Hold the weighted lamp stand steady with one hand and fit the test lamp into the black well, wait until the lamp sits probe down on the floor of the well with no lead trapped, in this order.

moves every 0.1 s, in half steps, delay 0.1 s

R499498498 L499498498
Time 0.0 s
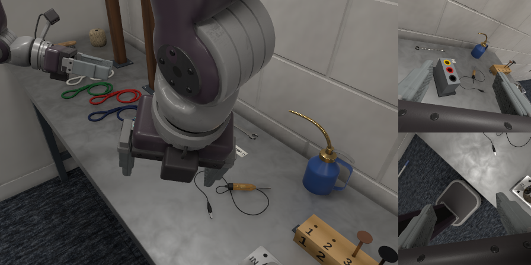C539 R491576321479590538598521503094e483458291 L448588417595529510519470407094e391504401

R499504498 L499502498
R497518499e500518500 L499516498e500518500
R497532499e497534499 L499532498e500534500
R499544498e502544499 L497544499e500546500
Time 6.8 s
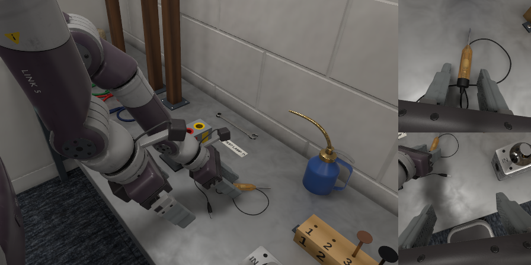C539 R491611338544587524549500413094e456496302 L526653386571571503504500400042e448555371

L497498499500500500460
L497498499500500500460
L497498499500500500463
hold
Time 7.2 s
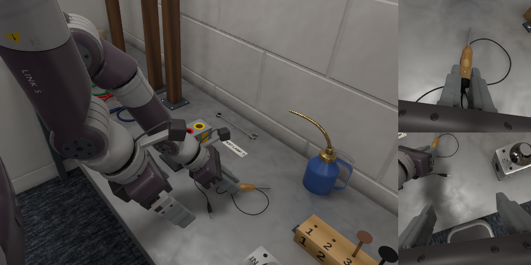C539 R491611338544587524549500413094e456496303 L526653386571571503504500400016e448555371

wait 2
L497480499498502501500
L496460499494506502500
L489436504485514505500
L479418507475522508500
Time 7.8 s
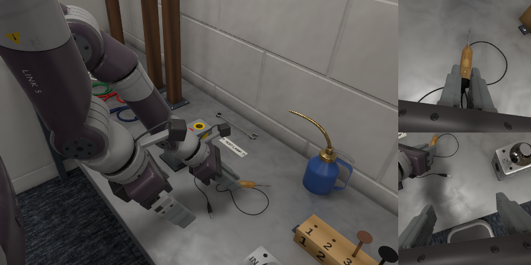C539 R491611338544587524549500413094e456496303 L526649386570571501502499400016e449550372

L465408514472528510500
L452410521472528510500
L447412524470528512500
L447412524470526512500
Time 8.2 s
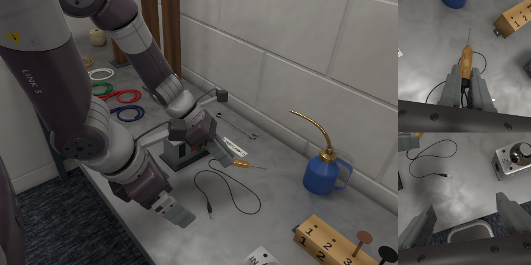C539 R491611338544587524549500413094e456496302 L519631390564573476486481403016e449531385

L446414527471508514500
L452418531474488517500
L464436525477478519500
L475458515475474519500
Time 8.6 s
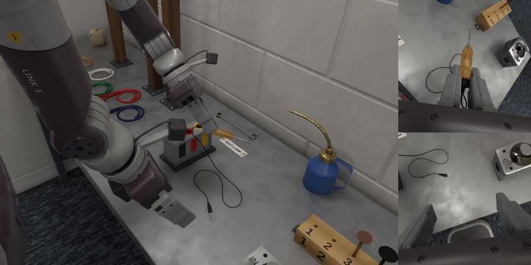C539 R491611338544587524549500413094e456496302 L509613396556572458484460410016e442517394

L487476506470464523500
L496490501464452529500
L499498498455440535500
R498498501 L499498498448432539500
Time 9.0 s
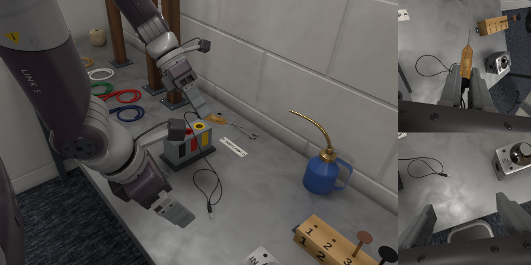C539 R491611338544587524549500413094e456496303 L505607399554572457517441421016e440512395

R495502510502500499500e502504518 L499498498447430542500e501500502
R491510524505498496500e500514530 L497498499447430543500
R487520549508496491500e493532541 L498498501445428544500
R483528569508494487500e485544554 L499498498447430542500
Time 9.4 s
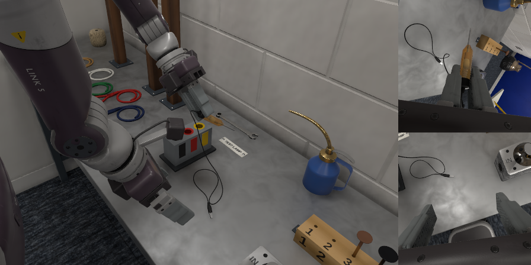C539 R490612341545586526549500413094e456497306 L505607399554572457567432471016e440512396

R477536586511494483500 L499498498452438538500
R474538596513492483500 L496498499460446531500
R472540598515492482500 L487500506469458526500
R471540601515492482500 L475498515475468519500
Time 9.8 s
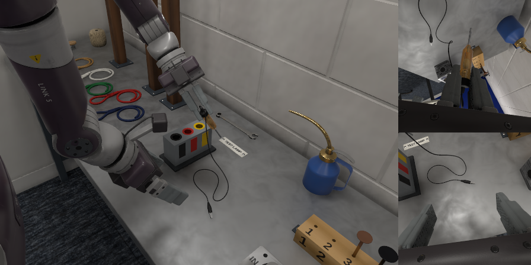C539 R486620359553578533553500415094e452509319 L505607399555572457584454530016e441512396

R472540603515490482500 L457498529478472516500
R472540603515490482500 L443500543480474515500
R473540600515490482500 L439502544481474517500
R472538598516492484500 L442504541479474518500
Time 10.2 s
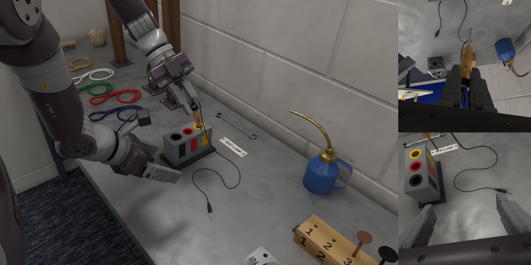C539 R482630381561566543558500418094e445527331 L497607405555572457579473555016e436511401

R475534589514492485500 L456508532478474516500
R478530577512492485500 L469510521480476515500
R483520555509492490500 L481506513486480513500
R490512533507494496500 L489502506491486510500
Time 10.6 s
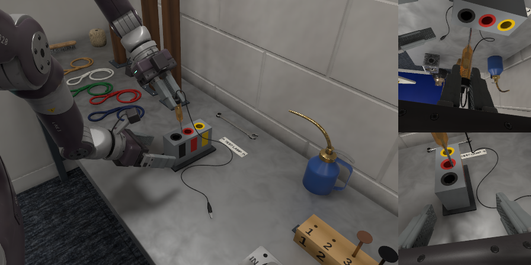C539 R477638401566554551561499421094e440545339 L487609413555571456568492573016e430512406

R494504515 L496500499
hold
L499498496500500500500
R501498497500500500500
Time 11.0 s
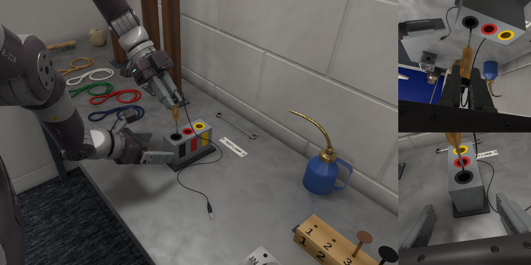C539 R476640406566552554563500423094e439550340 L486610414554572457564499577016e430512407

hold
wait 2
L501498496
R501496496 L502498495
hold
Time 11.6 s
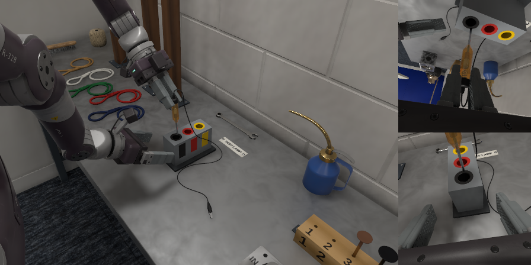C539 R476640406566552554563500423094e439550340 L486610414554572457564499577016e430512407

hold
hold
R504504501
R512512504
R520520510
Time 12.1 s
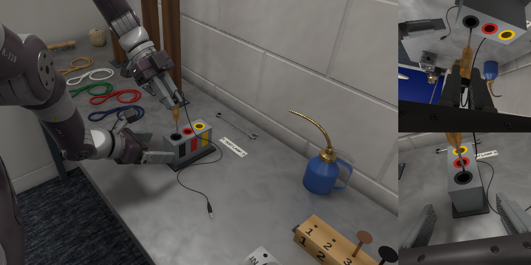C539 R476640406566552554563500423094e440550340 L486610414554572457564499577016e430513407

R527526516502500499488
R530526519
R528522520
R523518518500498500500
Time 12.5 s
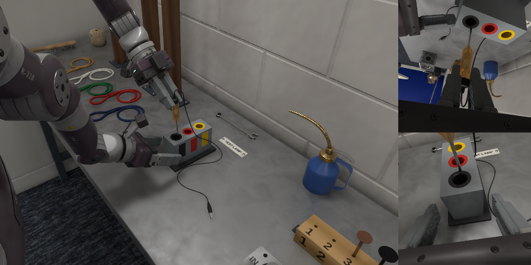C539 R482646410567551554563500422082e443558341 L486610414554572457563499577016e430512407

R519512512
R511506507
hold
R500498500
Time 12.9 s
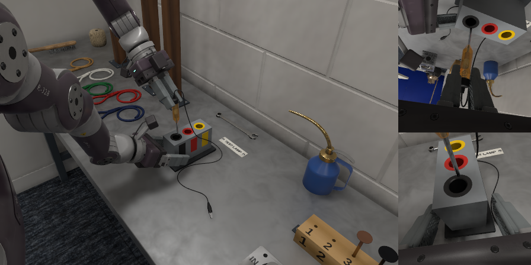C539 R486649413566551554563500423082e446563342 L486610414554572457564499577016e430512407

hold
hold
R501498496500500500460
R501498496500500500460
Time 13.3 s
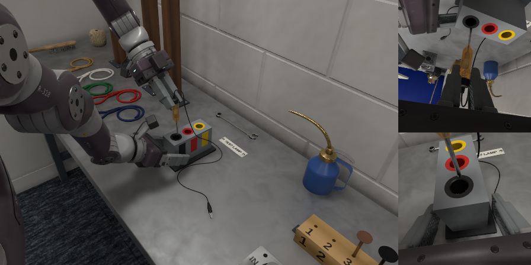C539 R486649413566551554564500423082e446563342 L486610414554572457564499577016e430512407

R499498498500500500460
R499498498500500500490
R499498498500500500490
R499498498500500500490
hold
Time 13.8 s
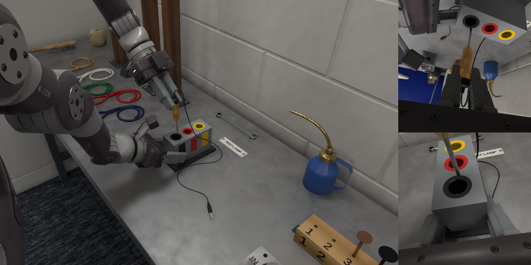C539 R486649413566551554563500423058e446563342 L486610414554572457564499577016e430513407

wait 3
L499504498
L497514497
L495526498
L494534500
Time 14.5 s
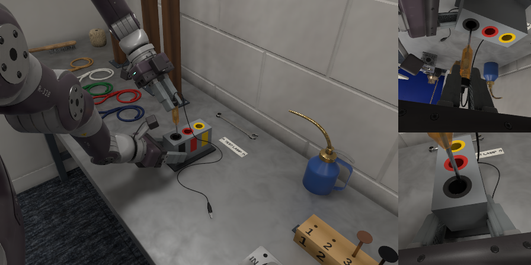C539 R486649413566551554564500423058e446563342 L486612414554572456564499577016e430514408

L496538499
L497538499
L499538496
L499536498
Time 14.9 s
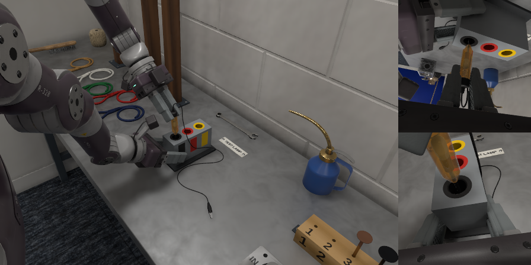C539 R486649413566551554564500423058e446563342 L485621415554572456564499577016e431521410

L499534498
L499528498
L499522498
L497518497
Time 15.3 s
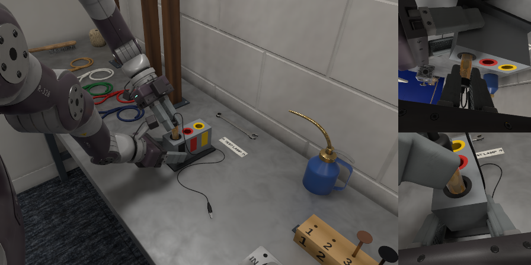C539 R486649413566552554564500423058e446563342 L485628415554572456564499577016e432528411

L497512499
L497508499
hold
hold
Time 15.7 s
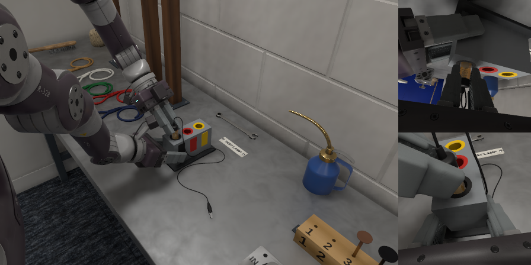C539 R486649413566551554564500423058e446563342 L485631414555571456564499577016e432531411

hold
L497498499501500502524
hold
hold
hold
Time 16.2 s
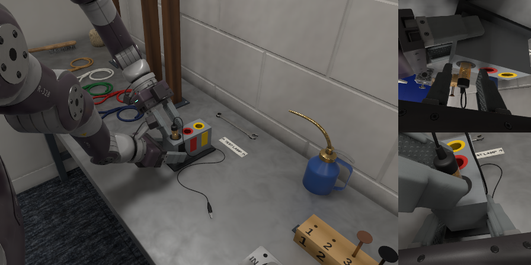C539 R486649413566551554564500423058e446563342 L485631415554572456563499577040e432531411

L499498498
L491494503
L480488511
L466476524
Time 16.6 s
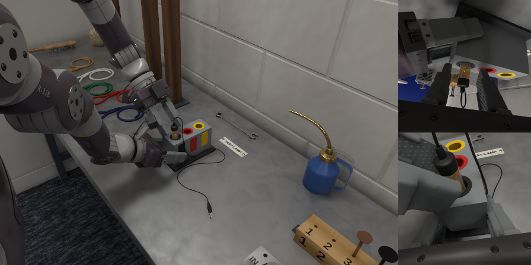C539 R486649413566551554564500423058e446563342 L484630416554572456564499577040e431530411

L455466535
L448452539
L447444537500500500500
L457450529
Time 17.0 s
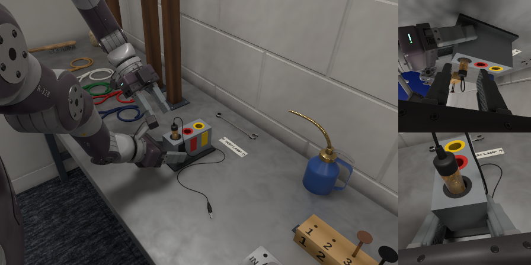C539 R486649413566551554564500423058e446563342 L474622424554572457563498577040e424525415

L471464520
L486480509
hold
hold
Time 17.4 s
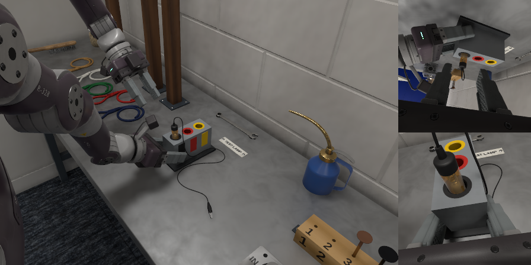C539 R486649413566551554564500423058e446563342 L468616428554572457563499578040e419519417

R501498497500500500526
hold
hold
hold
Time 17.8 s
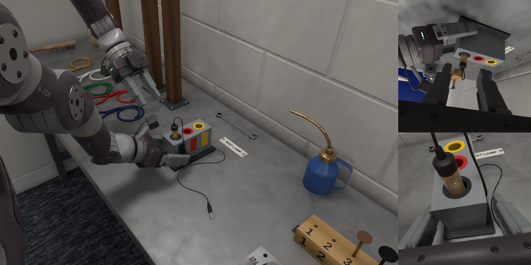C539 R486650413566551554564500423084e446563342 L468616428554572457563499577040e419519417

R499496496
R492490490
R483484482
R470472474
R459462466
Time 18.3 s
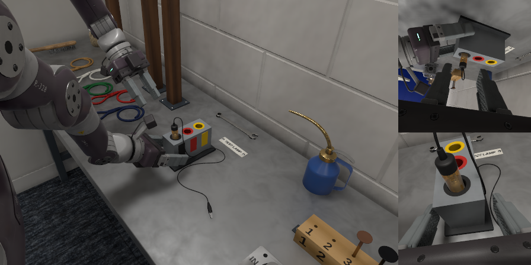C539 R484648412566551555564500423084e445560341 L468616428554572457563499577040e419519417

R455452461
R452446459
R462454464
R474468475
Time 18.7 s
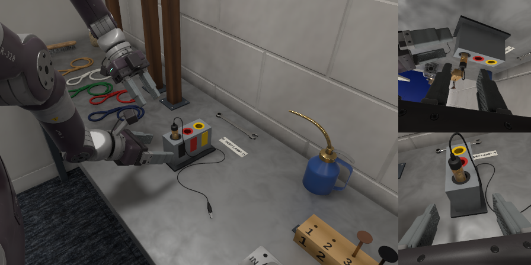C539 R475638404566551555564500423084e439548339 L468616428554572457563499577040e419519417

R487482487
hold
hold
hold
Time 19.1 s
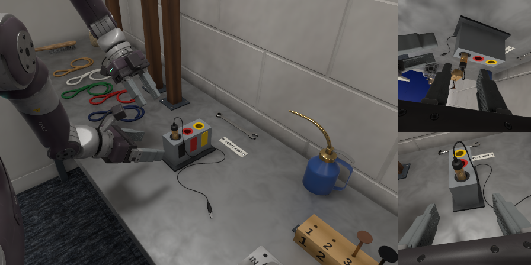C539 R471634401566551555564500423084e436543337 L468616428554572457563499577040e419519417

hold
hold
hold
hold
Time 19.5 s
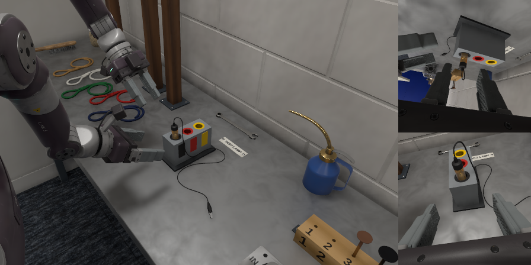C539 R471634401566551554564500423084e436543337 L468616428554572457563499577040e419519417

hold
hold
hold
hold
